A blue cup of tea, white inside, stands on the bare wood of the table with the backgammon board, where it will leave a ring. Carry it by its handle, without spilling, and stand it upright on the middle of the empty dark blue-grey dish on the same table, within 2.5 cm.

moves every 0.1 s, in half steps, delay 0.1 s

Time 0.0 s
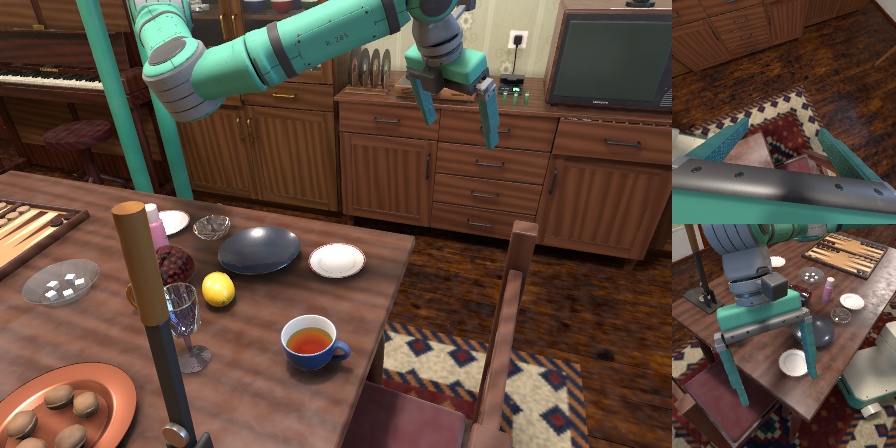C533 R555575449533588534564506423128e440542431

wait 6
R494502494500502500500
R486504485500506500500
R475510468499512502500
R464514456499516504500
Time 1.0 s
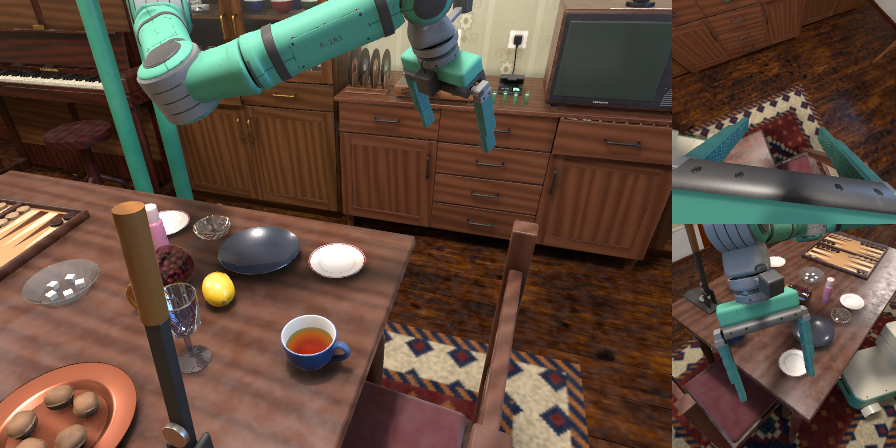C533 R553576447534588533561506421128e438543430

R452520442497520503500
R444524433497524503489e432512482
R440526427499528504500e429510485
R439526425499528504484e432512488
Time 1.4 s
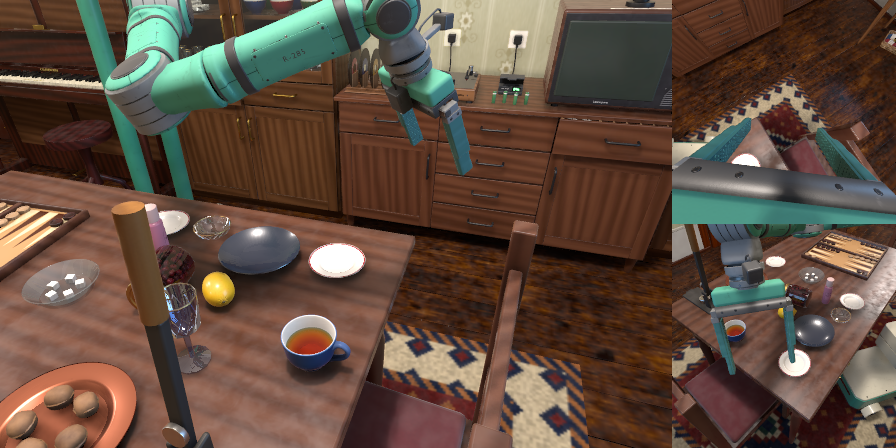C533 R542580433537589525547506412117e426546427

R437528424497528503500e435514491
R438530427496528505488e439514494
R439532425498528506500e444514496
R439532425498528506487e446512499
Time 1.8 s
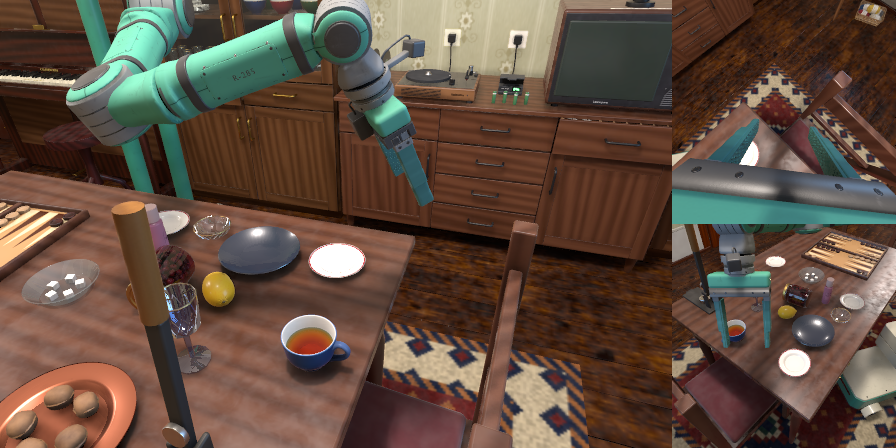C533 R528587417539591515526505404092e411549425

R441534425497528503500e448512499
R442536426497528503488e451514503
R441538425496528505500e456514504
R442540428496528505488e461514504
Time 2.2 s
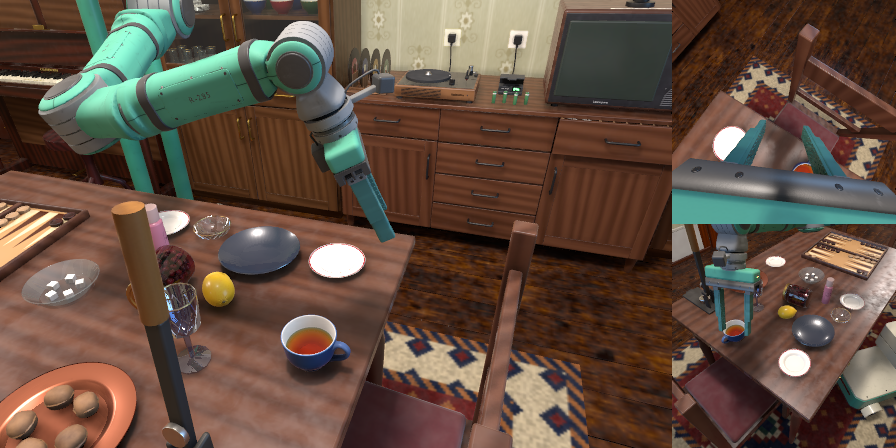C533 R515595400539592506504504400067e399552425

R444544429497528503500e465516505
R448550430497526503500e470518507
R453556432496526505500e480530510
R461560439496526505500e500562519
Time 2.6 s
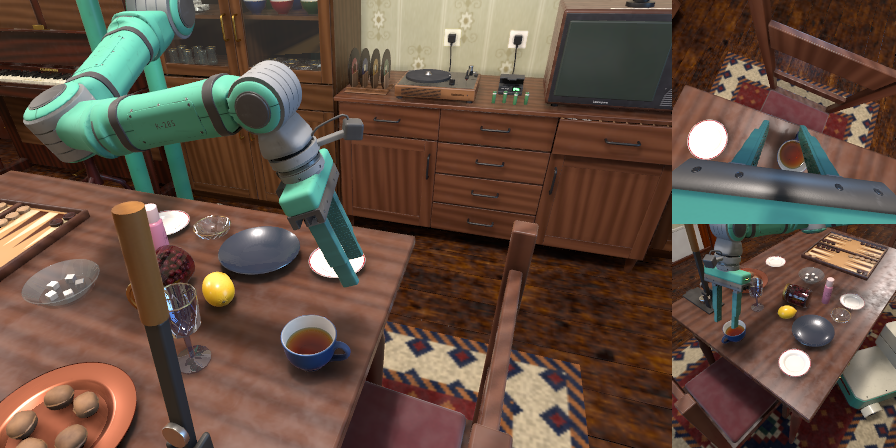C533 R502605384536593496484502401054e391556426

R472560453499522504500e511572523
R487556470499516502500e514558522
R497540484497508501500e510534514
R502526494497504501500
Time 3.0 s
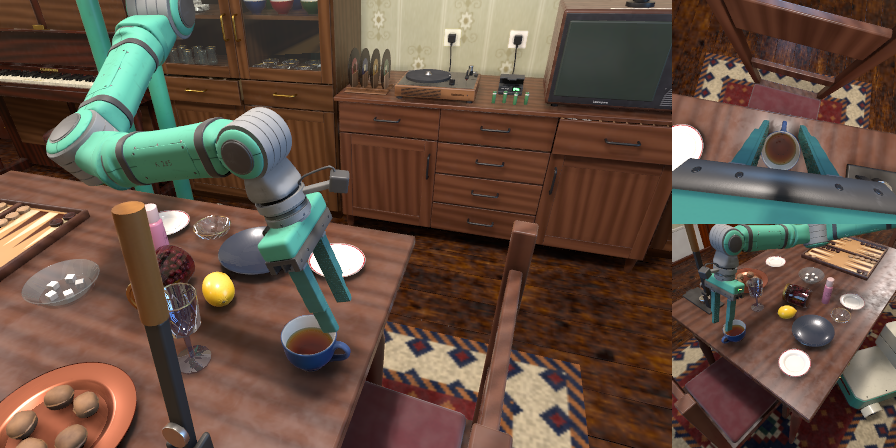C533 R497618375533594491469501405054e392569431

R503512499
hold
hold
R503506499
R505516497
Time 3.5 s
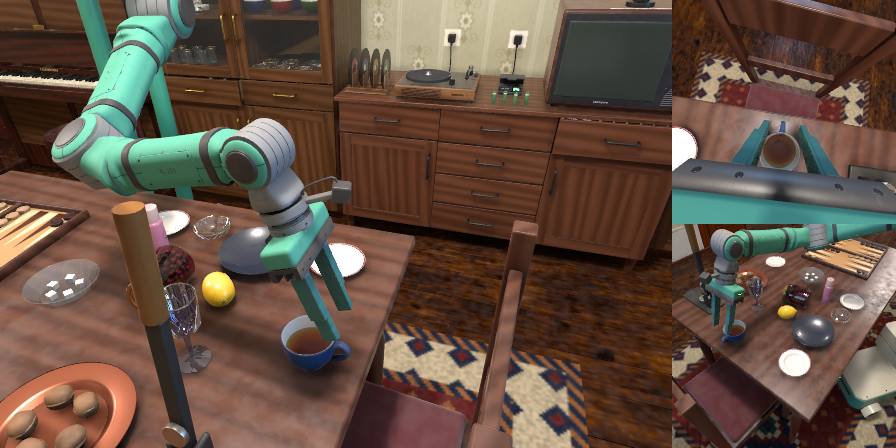C533 R498620374533594489468500405054e393571432

R509532497
R514544496500500500493
R516552495
R514554496500500500492e516516508
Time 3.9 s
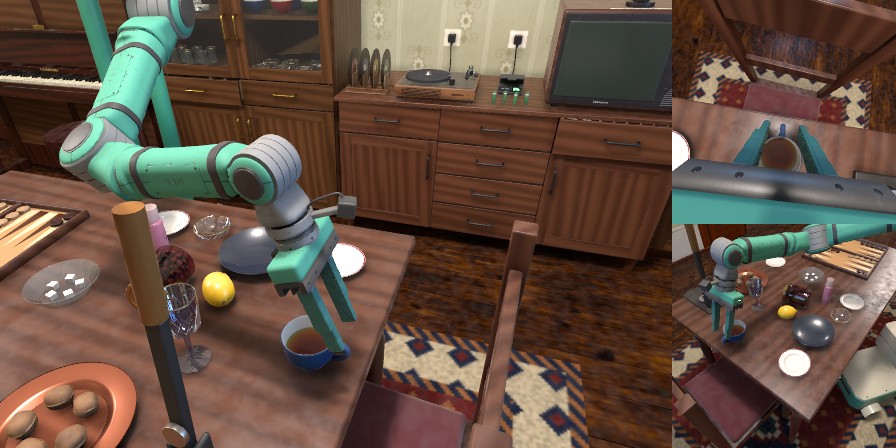C533 R500627374533594489468500405048e395574433

R512546496e513512506
R509532497498500499496e509510505
R507522498
R504516499500500500500
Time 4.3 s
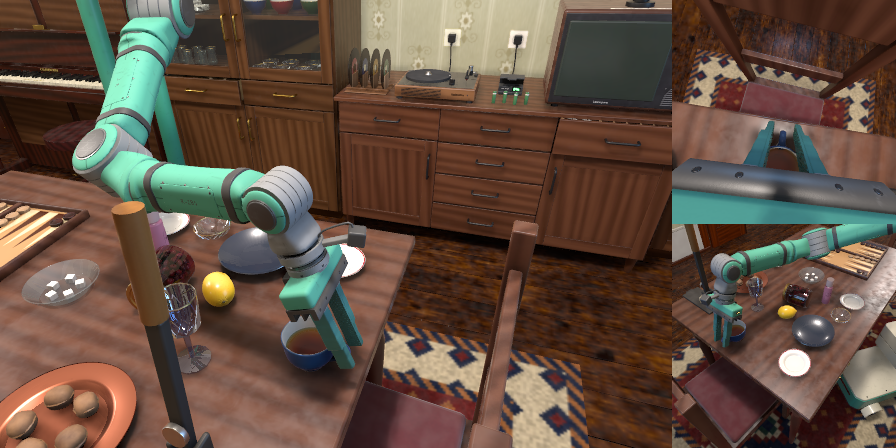C533 R502637373533594489469500405036e399577434

R503510499
hold
hold
R500498500500500500464
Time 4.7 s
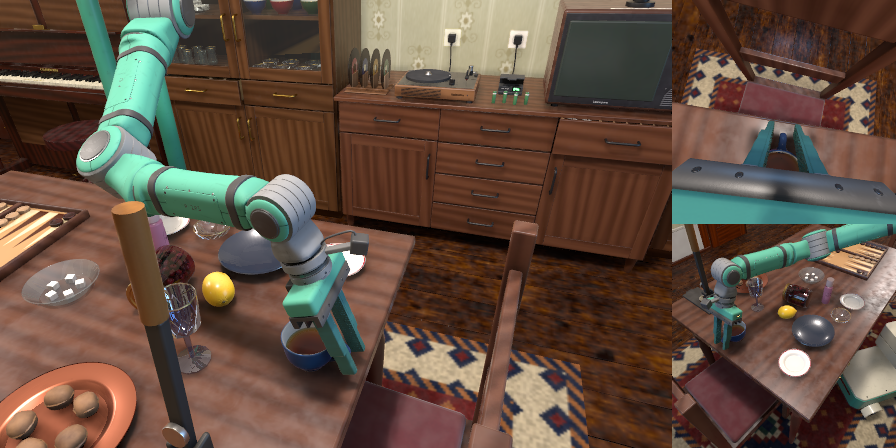C533 R503639373533594489469500405036e400578435

hold
hold
hold
hold
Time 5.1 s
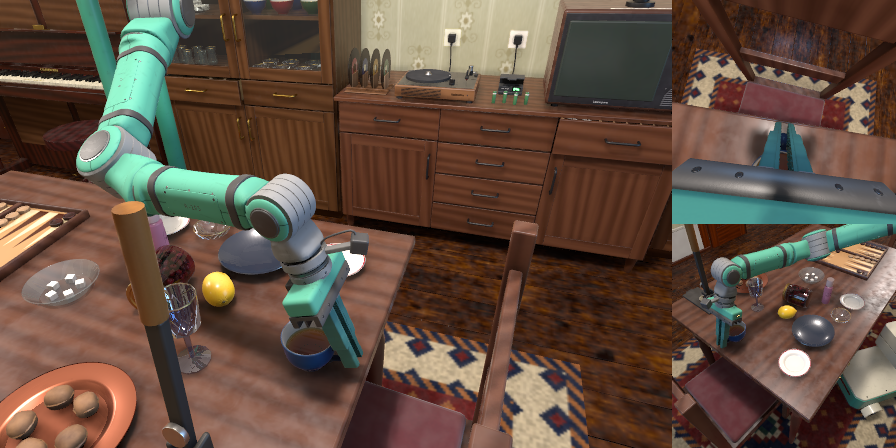C533 R503639373533594489469500405011e400578434

hold
R499494502
R499486502
R499472502
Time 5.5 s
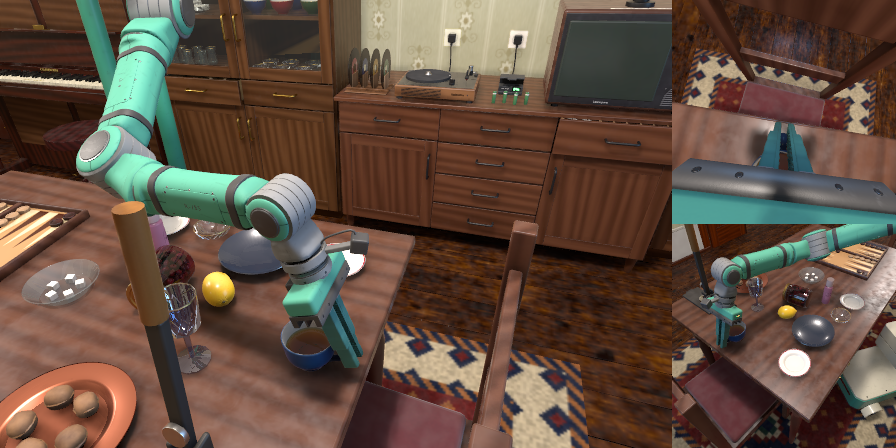C533 R503639373533594489469500405011e399578435

R499460504
R496454507
R495456509e491480491
R496468507e492482491
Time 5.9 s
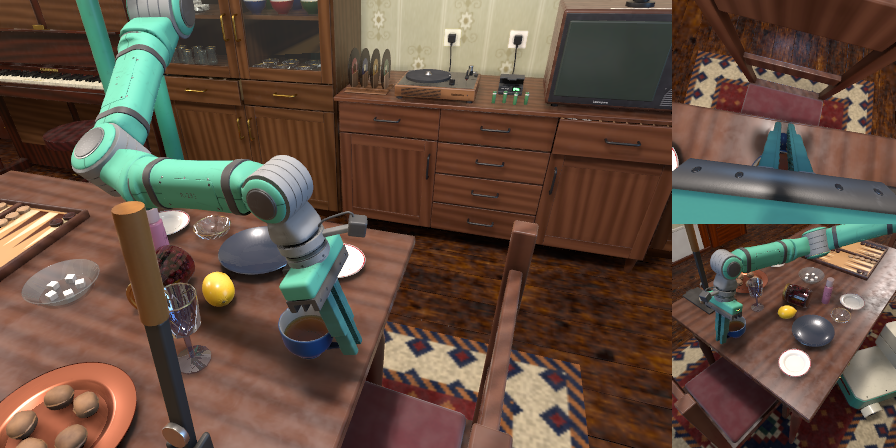C533 R502631374533594489469500405011e398576434

R496480505
hold
hold
hold
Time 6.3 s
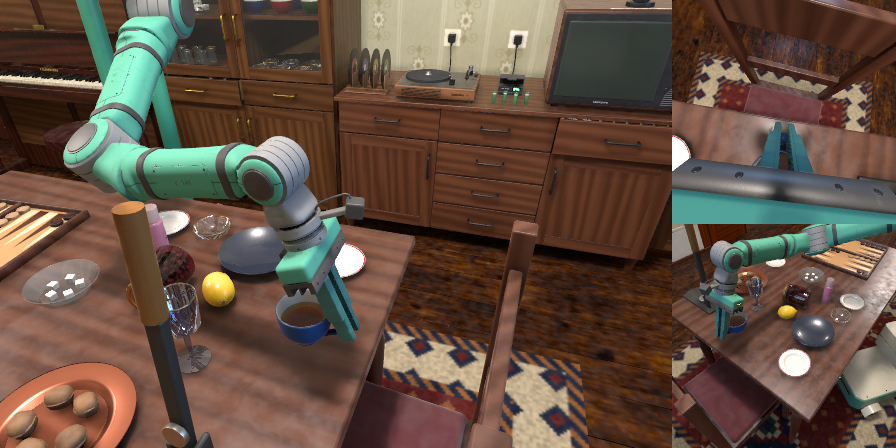C533 R502626375533594489469500405011e397574433

Re507512504
R501498503e520534517
R501498503e530548525
Re533548528
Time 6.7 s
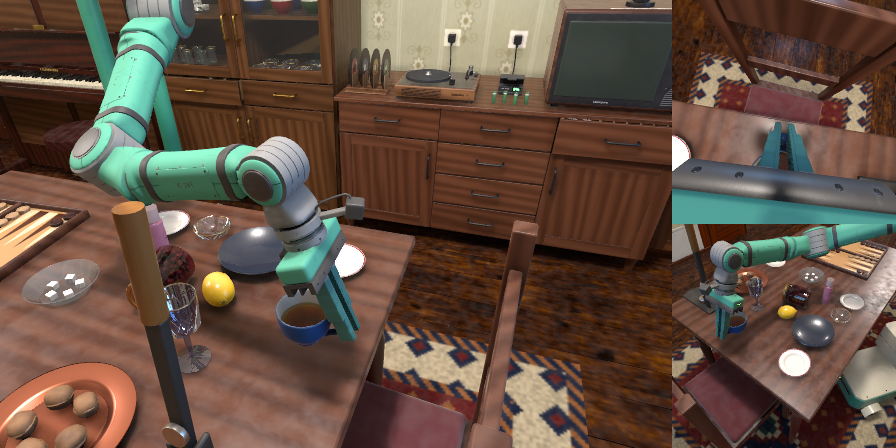C533 R502626375533594490469500405011e398577434

Re535544528
Re537542527
Re539538528
Re541534528
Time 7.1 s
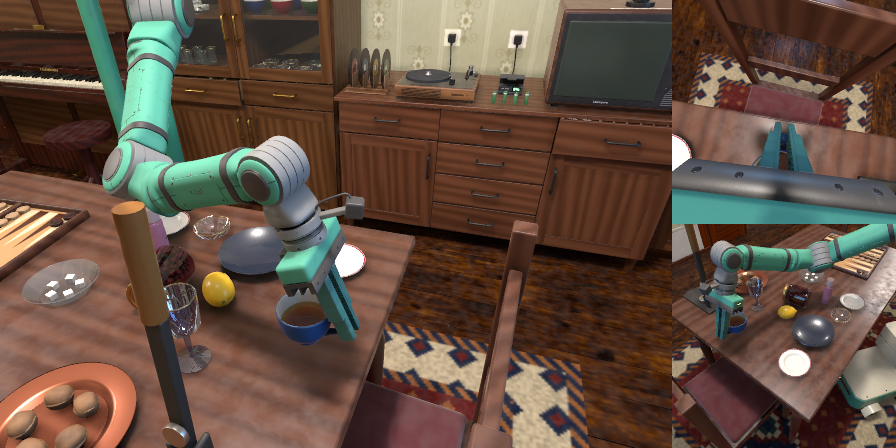C533 R502626375533594490469501405011e406588441

Re541530528
Re544528527
Re544524527
Re544520527
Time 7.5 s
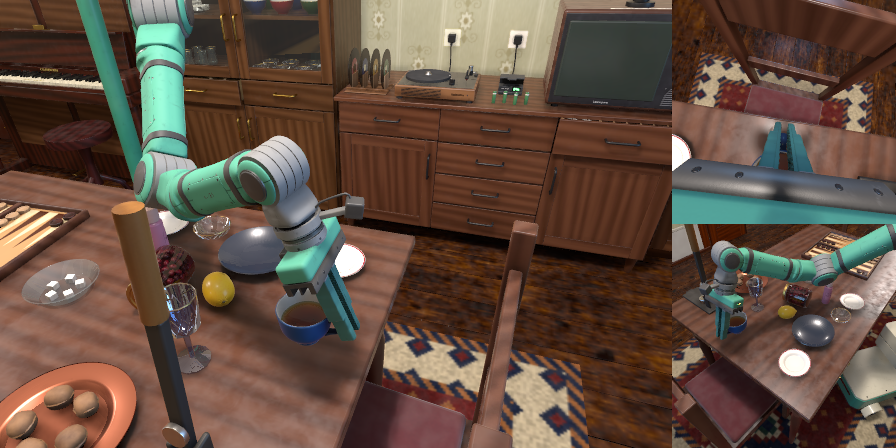C533 R502626375533594490469501405011e415595447

Re542518525
Re542514525
Re544512525
Re544508525
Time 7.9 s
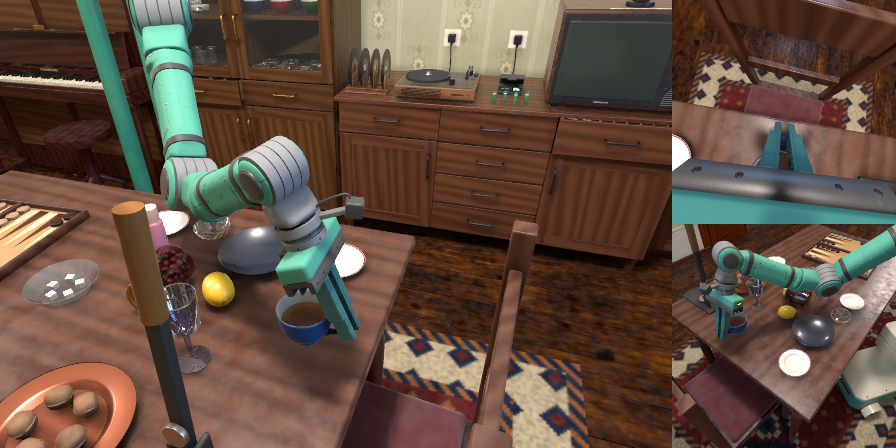C533 R502626375533594490469500405011e425599453

Re543506523
Re543504523
Re545502523
Re545500523
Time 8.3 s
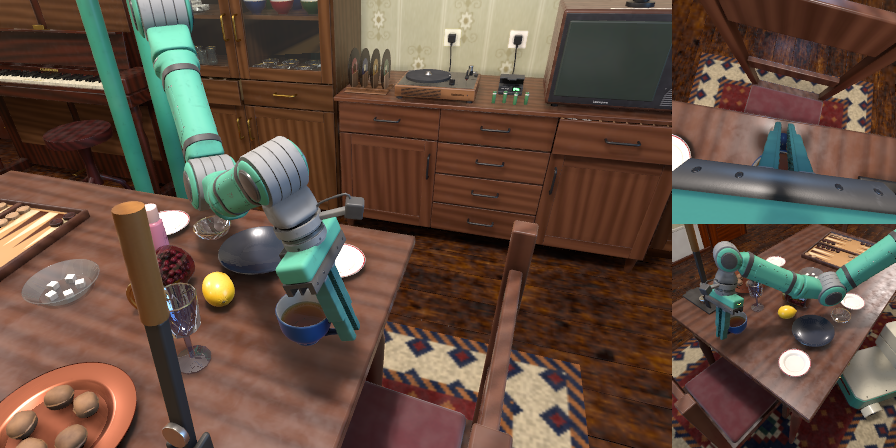C533 R502626375533594490469500405011e434601458

R500498500e544496521
Re544494521
Re546492522
Re546490522
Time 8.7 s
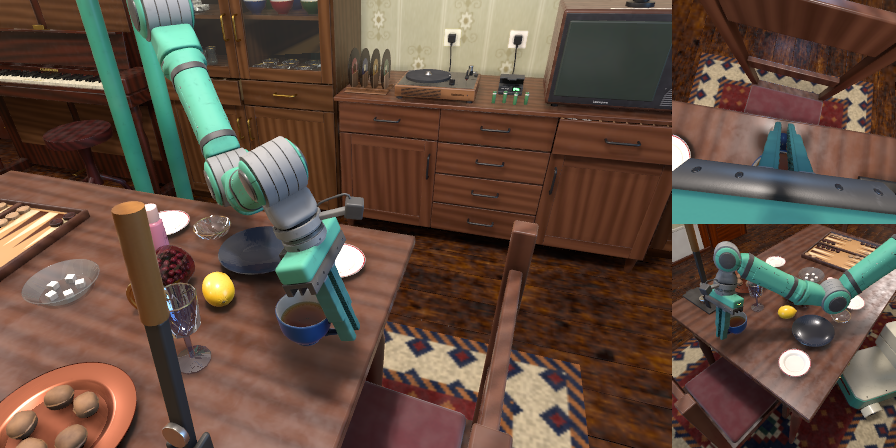C533 R502626375533594489469500405011e444601463

Re544488521
Re544486519
Re546482520
Re544482519
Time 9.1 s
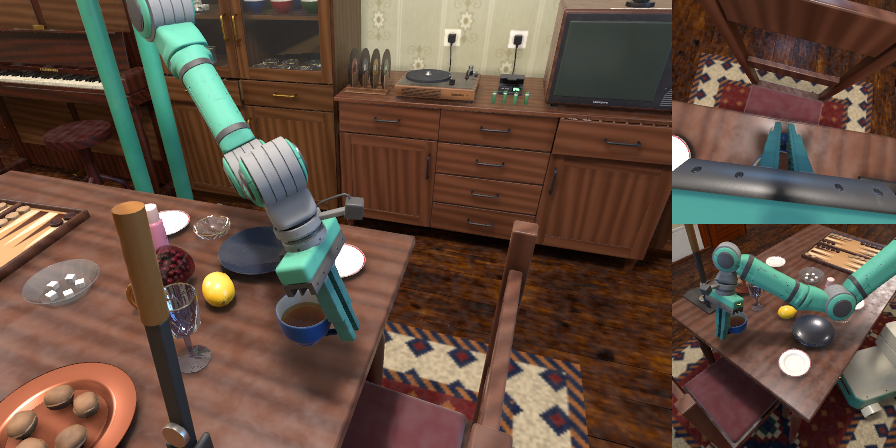C533 R502627375533594489469500405011e453598468

R498496506
R494490513
R487486525
R485482539501498503500
